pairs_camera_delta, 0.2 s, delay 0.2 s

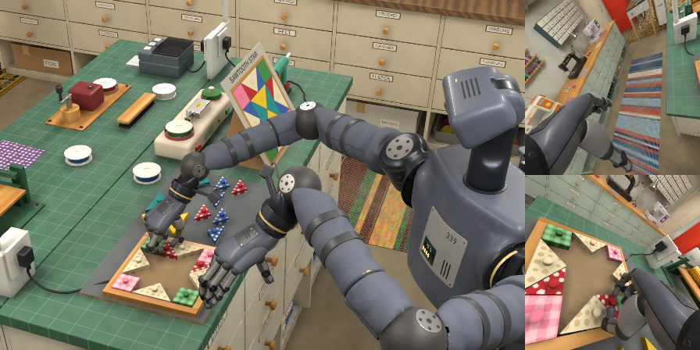R -238 186 1839, -3 84 54, -75 33 -57, 11, tips 18 28 106, 18 63 108, 6 45 63, -10 42 56, -22 42 51. L -44 195 1314, -1 83 56, 94 -19 30, 96, tips 15 12 123, 21 -106 124, 4 -106 125, -13 -107 122, -28 -104 102. Camera 2064, 1 -83 -56

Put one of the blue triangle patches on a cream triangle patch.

R: position x=+13 y=-25 z=-7 rotation rx=+0.3 ry=-2.8 rz=-1.7 grip=+1 thumb thumb_x=-1 thumb_y=+0 thumb_z=+1 index index_x=-1 index_y=+3 index_z=+0 middle middle_x=+0 middle_y=-1 middle_z=+7 ring ring_x=+0 ring_y=-1 ring_z=+5 little little_x=+0 little_y=-2 little_z=+5 | L: position x=+0 y=+0 z=+0
